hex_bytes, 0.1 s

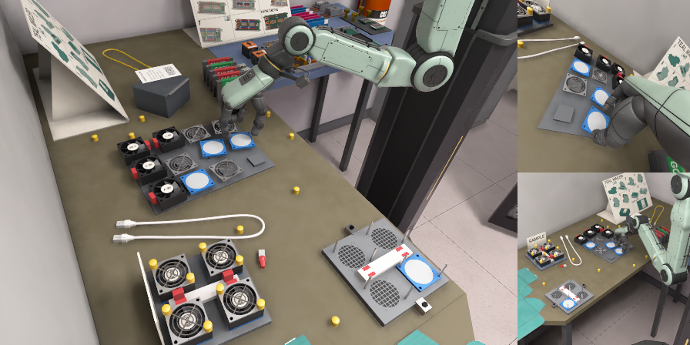R -14 548 727, 0 100 0, -96 0 -27, 30, tips 19 22 149, 19 90 150, 8 53 89, -13 48 80. Base. Camera 594, 4 69 73, 100 -5 0

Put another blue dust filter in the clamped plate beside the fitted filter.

7FD801833800800800BBA800800800800800800800800800800800800800800800
